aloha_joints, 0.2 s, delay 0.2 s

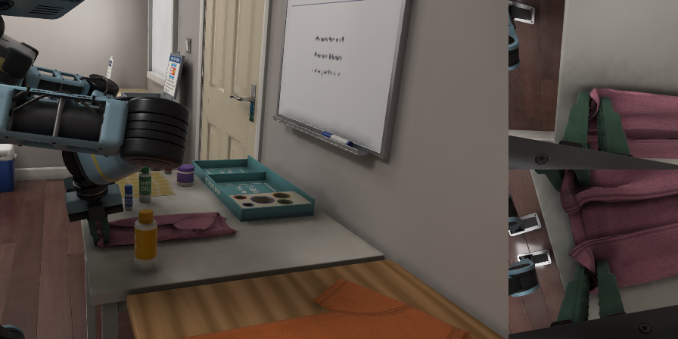R joints 116 24 -116 134 57 -66 27, 322 -44 797, 14 20 -97, 99 0 14, 11. L joints 108 32 -109 136 -128 67 20, 323 53 797, 15 -28 -95, 99 0 16, 11. Torso joints 391. Base. Camera 248 -1067 1248, 38 89 -26, 93 -37 7
[1.887, 0.566, -1.910, 2.380, -2.241, 1.167, 0.354, 0.10, 2.032, 0.420, -2.017, 2.335, 0.998, -1.144, 0.472, 0.10, 0.391, 0.000, 0.000, 0.000]

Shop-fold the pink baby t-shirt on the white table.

[1.886, 0.569, -1.909, 2.367, -2.238, 1.156, 0.339, 0.04, 2.032, 0.425, -2.019, 2.324, 0.998, -1.136, 0.459, 0.04, 0.391, 0.000, 0.000, 0.000]
